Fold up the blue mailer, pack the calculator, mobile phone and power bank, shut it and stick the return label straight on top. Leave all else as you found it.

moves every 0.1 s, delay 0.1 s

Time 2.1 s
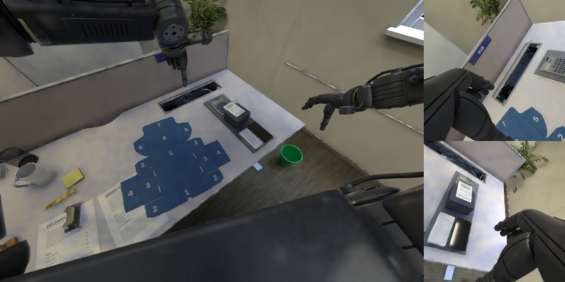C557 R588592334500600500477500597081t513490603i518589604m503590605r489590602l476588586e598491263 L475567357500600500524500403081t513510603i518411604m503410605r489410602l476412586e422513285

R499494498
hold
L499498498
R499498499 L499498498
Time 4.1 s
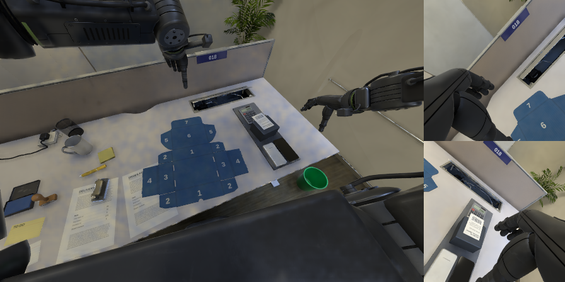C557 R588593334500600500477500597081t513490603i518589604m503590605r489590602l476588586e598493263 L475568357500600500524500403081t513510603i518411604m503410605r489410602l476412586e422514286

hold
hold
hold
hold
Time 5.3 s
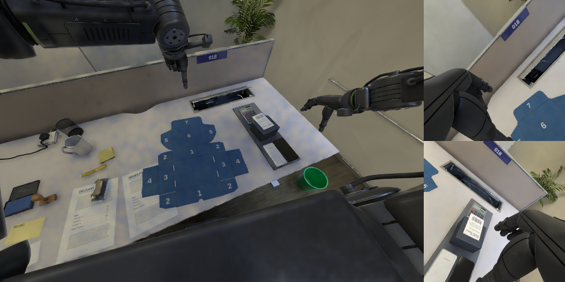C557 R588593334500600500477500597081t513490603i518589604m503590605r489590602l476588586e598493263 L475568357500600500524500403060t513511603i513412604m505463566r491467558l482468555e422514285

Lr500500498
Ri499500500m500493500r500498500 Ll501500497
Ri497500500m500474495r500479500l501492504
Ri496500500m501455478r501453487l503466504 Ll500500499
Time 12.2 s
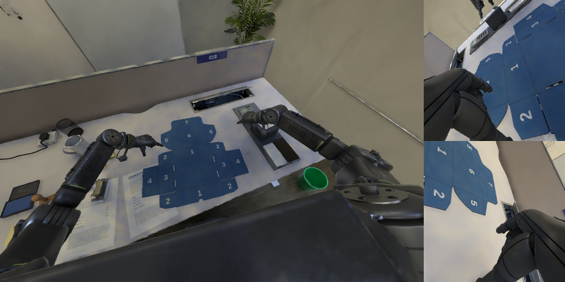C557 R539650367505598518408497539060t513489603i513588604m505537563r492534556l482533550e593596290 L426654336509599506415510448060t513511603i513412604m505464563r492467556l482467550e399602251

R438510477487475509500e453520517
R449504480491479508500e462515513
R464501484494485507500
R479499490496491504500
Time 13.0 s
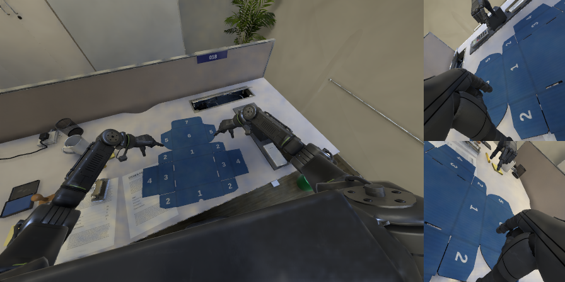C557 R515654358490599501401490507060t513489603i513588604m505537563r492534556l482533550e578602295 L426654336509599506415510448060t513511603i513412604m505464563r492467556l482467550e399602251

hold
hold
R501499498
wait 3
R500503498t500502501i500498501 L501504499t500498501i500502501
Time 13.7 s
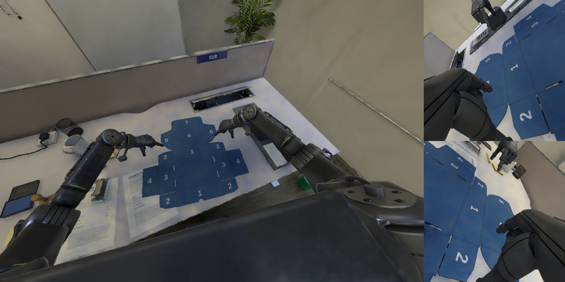C557 R515654358490599501401490507060t513489603i513588604m505537563r492534556l482533550e579602295 L426654336509599506415510448060t513511603i513412604m505464563r492467556l482467550e399602251

R500508498t500507501i500493499 L501508499t500493501i500507499
R499511498t500510499i500488494 L501512499t500490498i500512494
R499513499t500512494i500488489 L501513499t500488494i500512490
R499513499i500489487 L502513499i500511488
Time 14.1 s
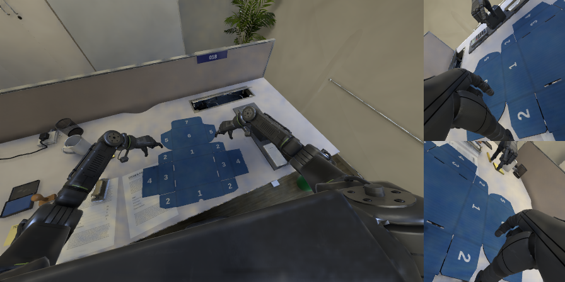C557 R514657358490599501401490507045t512498603i513575600m505537563r492534556l482533550e577603295 L426657336509599506415510448045t512502602i513425600m505464563r492467556l482467550e400603251

R500513499500501500500i500497494 L501513499i500503494
R499513498i500496496 L501513499500500500500i500503495
R499513498t499495492 L502513499t498504491i500502498
R499513498t499500488 L502513499t499500487
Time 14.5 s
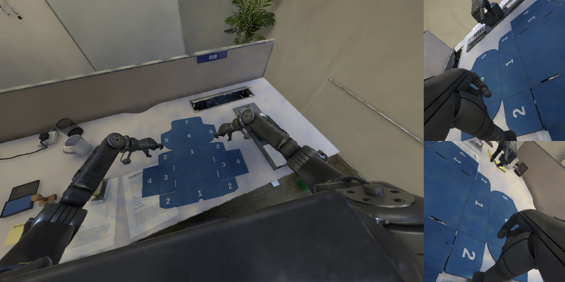C557 R514662358490599500401490508035t513505600i513568592m505537563r492534556l482533550e575604295 L427662337509599506415511448035t513494600i513431592m505464563r492467556l482467550e402605252

R499513499 L501514499t499498493
R499513499t499504494 L501513499t500497494
R499513499t500504496 L502513499t500497497
R499513499t500502499i500498500m500500499 L502513499t500497500i500504499m500500499r500499499
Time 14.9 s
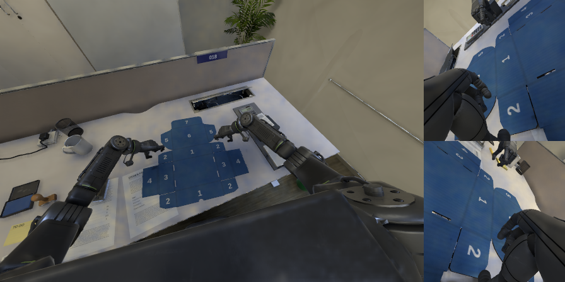C557 R514667358490599500401490508031t513509592i513568591m505537563r492534556l482533550e573606294 L427666337509599505415511448031t513491591i513432591m505464563r492467556l482467550e404606253

R500512499t500503501i500495499m500500498r500500499l500500499 L501513499500500500500t500499500i500501500m501500500
R500508499t500499500i500499500m500500499r500499500l501500500 L501509499t500498500i500502500
Rt500501499i500502501 Lt500499499i499498501
Rm500500501 Li500498500
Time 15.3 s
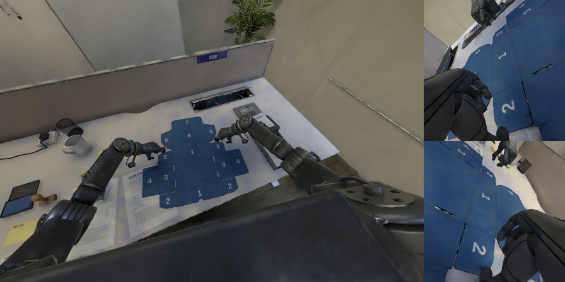C557 R514670358490599500401490508028t513510592i513566591m505537562r492533555l483533550e571606294 L427670337509599505415511448028t513489591i513434591m506464562r492466555l482467550e406606254

Ri500502500 Lt500500499
Rr500501500 Lm499500500
hold
R500503499 L500503499
R501510498500500501500 L501510499
R501517498 L501516499
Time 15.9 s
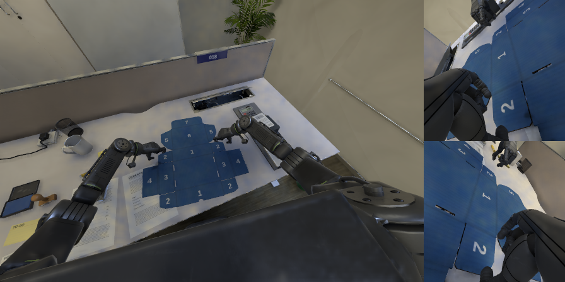C557 R514671358490599500401490508029t513511591i513568591m505537562r492534556l483533550e570607294 L427671337509599505415511448028t513489590i513432591m505464562r492466555l482467550e407607254

R502520498 L502519499
R501518498501500500500 L502517499
hold
hold
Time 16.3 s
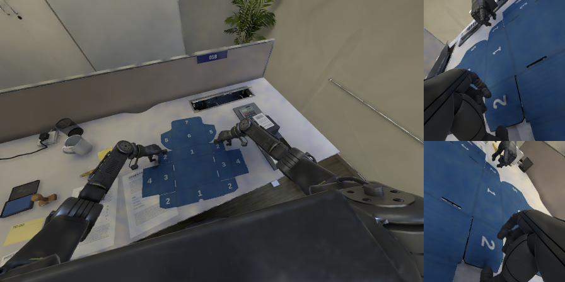C557 R514677357489599501401489508029t513511591i513568591m505537562r492534556l483533550e567608294 L428677336509599505415511448028t513489590i513432591m505464562r492466555l482467550e410608256

hold
hold
L500500499
R500501499 L500501499
R500503500 L500503499
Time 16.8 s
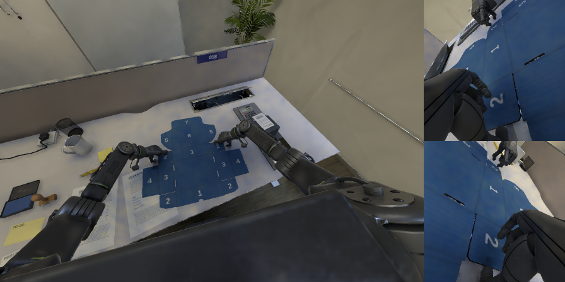C557 R514678357489599501401489508029t513511591i513568591m505537562r492534556l483533550e567608294 L428678336509599505415511448028t513489590i513432591m505464562r492466555l482467550e410608257

R500504500 L500504499
R500505499 L501505499
R501505499 L501505499
R501505499 L501505499
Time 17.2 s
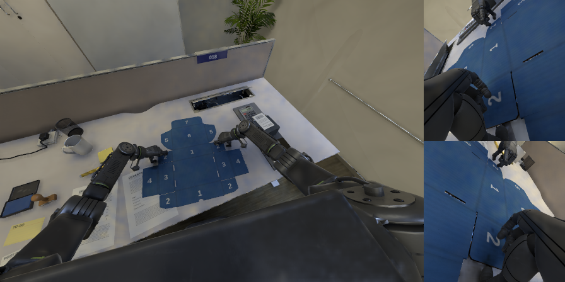C557 R514679357489599501401489508029t513511591i513568591m505537562r492534556l483533550e565608295 L428679336509599505415511448028t513489590i513432591m505464562r492466555l482467550e411608257

R501505499 L501505499
R500499499t499500500 L500499499
Rt499499500
hold
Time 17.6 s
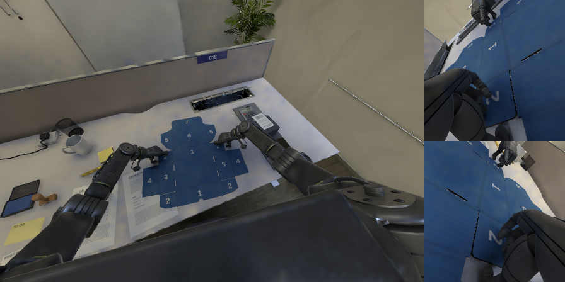C557 R514680358489599501401489508028t512512591i513568591m505537562r492534556l483533550e565608296 L428680337509599505415510448028t513489590i513432591m505464562r492466555l482467550e412608259

Rt500499500
hold
Rt501499500
L501499499
L502500499501501500500
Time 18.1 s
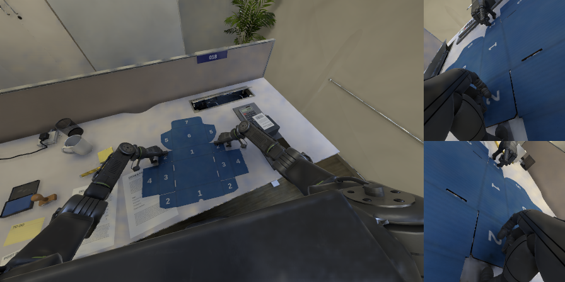C557 R514680357489599501401489508029t513511591i513568591m505537562r492534556l483533550e565608295 L428680337509599505415510448028t513489590i513432591m505464562r492466555l482467550e411608258

R499500498 L503500499
R497501498 L504501500
R495501497 L506501500t501501500
R493501497t501500500 L507501501
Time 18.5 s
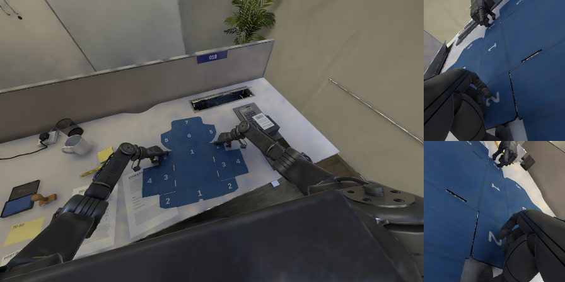C557 R513680357489599501401489508029t513511591i513568591m505537562r492534556l483533550e565608295 L429680337509599506415511449028t513489590i513432591m505464562r492466555l482467550e412608258

R493501497 L507501501
R494500498 L506501500
R496500498499500499500 L504500500500500501500
R497499498499500496500t501501500 L503499500498500504500t501500500
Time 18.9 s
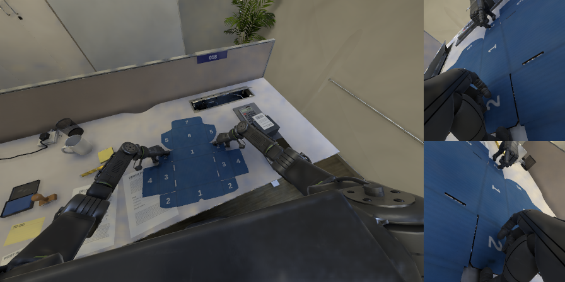C557 R512680357490599501401490508030t513510591i513568591m505537562r492534556l483533550e564608295 L430680337508599506415510449030t512490591i513432591m505464562r492466555l482467550e412608258

R497498499499500493500 L503498500497500506500
R497494499 L503495500497499505500t502498500
R497490498t501503499 L504490499499499502500
R496483497500500504500 L505483499502500497500
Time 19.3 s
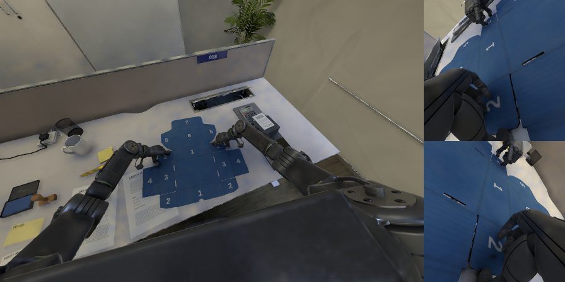C557 R512679357496600500400496508031t513509591i513568591m505537562r492534556l483533550e565607295 L431679337503600503415504448031t513491592i513432591m505464562r492466555l482467550e411608257

R494478496501500510500 L507478499505500492500t501497499
R490473496501500514500t502504498 L510473501507500488500t501496498
R486471495501500515500 L514471502508500487500
R481471494501500514500 L519471503507500488500t502495497
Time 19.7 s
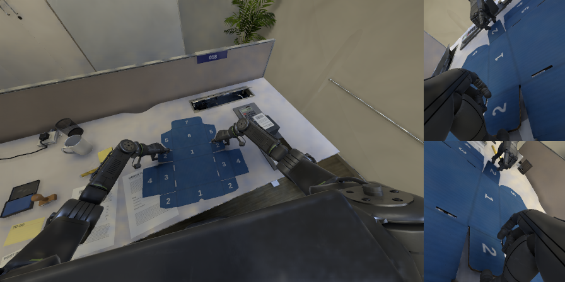C557 R510671357484599501402484507031t512509591i513568591m505537562r492534556l483533550e569608293 L433671338513599509416516449032t512492592i513432591m505464562r492466555l482467550e408608254

R476474493500500511500t503505497 L524474504506500490500t503494497
R471479492500500508500t503505498 L529479506t503494498
R466485491 L534485507
R463491490 L538492509
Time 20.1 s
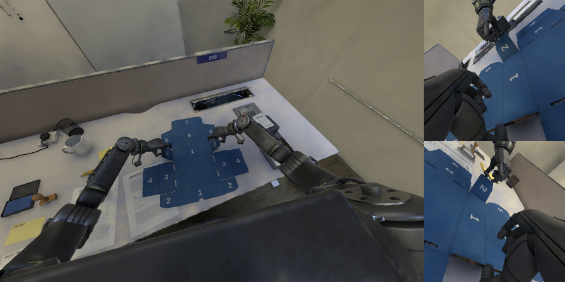C557 R501662355475597502403475507025t514515589i513568591m505537562r492534556l483533550e569609293 L441662340520597514417525450025t513485589i513432591m505464562r492466555l482467550e409609254

R462497490t501499500 L539497509
R462503490t501497500 L538503509t501503501
R464508490500500502500t500495501 L536508508501500497500t500505501
R470510491501500509500 L530510505505500492500t500504501
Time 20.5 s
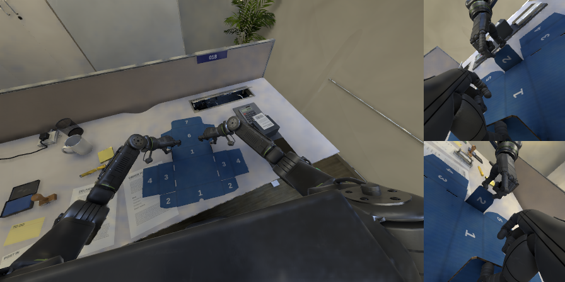C557 R489662351474597501404474507026t515514590i513568591m505537562r492534556l483533550e564611292 L453662343522597514417526450026t515486590i513432591m505464562r492466555l482467550e414611255

R478511492502500515500t499496500 L524512502508500487500t499504501
R484512493502500517500t499497500 L517512501509500486500
R487511495501501516500 L514511501509500486500
R489511496501501515500 L512510502508500487500t499501500
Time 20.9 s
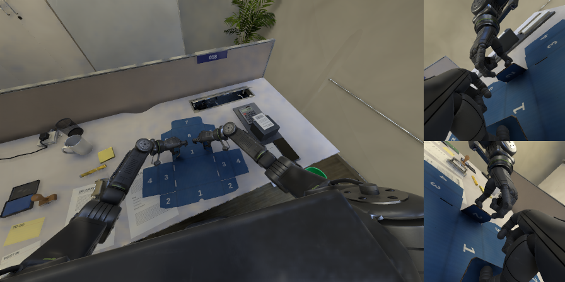C557 R482665350459591503409458506029t513511590i513568591m505537562r492534556l483533550e557614289 L460666344535591522422542453029t514490591i513432591m505464562r492466555l482467550e421614255

R490510496501500514500 L511510501508499488500
R492510496502500513500 L509511501507500489500
R493511496501500513500 L508511500507500489500
R494512497501500513500 L507511500507500489500
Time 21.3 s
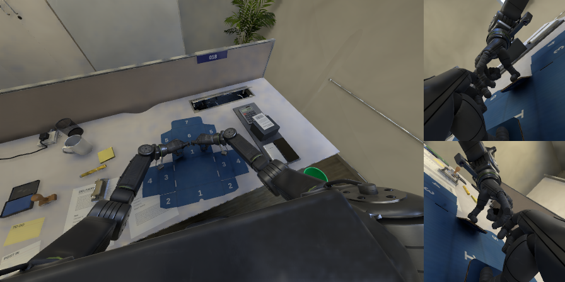C557 R479669349445583504417445506029t513510591i513568591m505537562r492534556l483533550e551615287 L464669345547583529429556457030t513490591i513432591m505464562r492466555l482467550e427615257

R495511497501500512500t499499499 L506511500506500490500t500499500
R496507498501500508500 L504507500504500493500
R500500499500500502500 L501500499501500498500
R508484502500500493500 L491484498497500506500
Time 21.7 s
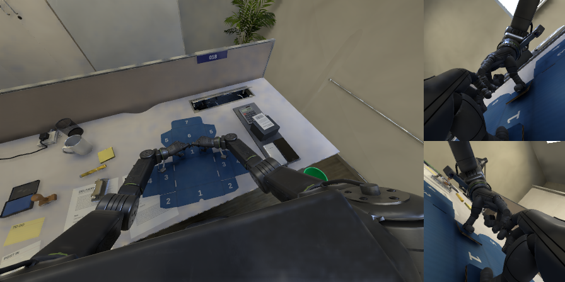C557 R477671348436577504423436506029t512510591i513566591m505537562r492534556l483533550e546614289 L465671345554577534434564460028t513489591i513433591m505464562r492466555l482467550e432614261

R518470504499500484500t500500499e544503494 L482470495492500514500e464504474
R526464505499500479500 L474465492489500518500e453497474
R531467505498500477500t501500500 L471467490488499520500
R533472506498500477500 L468472490488499520500
